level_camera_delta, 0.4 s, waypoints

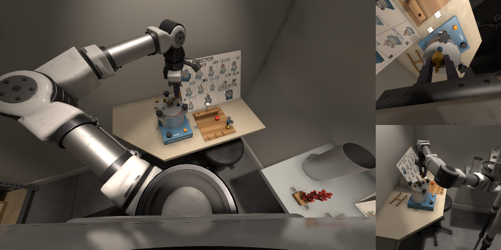R -48 378 446, 0 100 0, -3 0 -100, 27. Base. Head -1 55. Camera 624, 0 82 57, 100 0 0

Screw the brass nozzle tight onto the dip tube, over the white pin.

R460506497500463501473 B500500500 E500500
